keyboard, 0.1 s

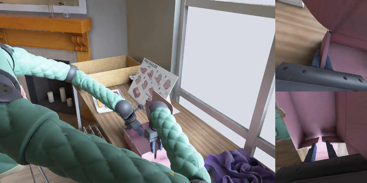R 90 718 829, 0 100 0, 88 0 48, 32. L 17 775 1033, 43 88 21, 44 0 -90, 9. Base. Camera 796, 0 45 89, 100 0 0

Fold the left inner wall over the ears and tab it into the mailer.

R> r14 s3 e1 z13 L> r4 x2
